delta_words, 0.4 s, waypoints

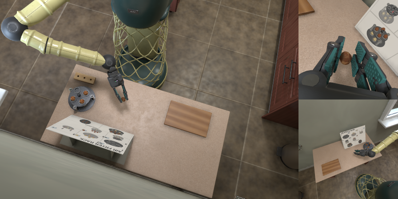R -114 1310 450, 34 61 -72, -91 0 -42, 26. Camera 1442, 3 95 32, 100 -3 0

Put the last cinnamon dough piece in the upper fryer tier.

R left 150 up 8 away 34 cw 7 close 1
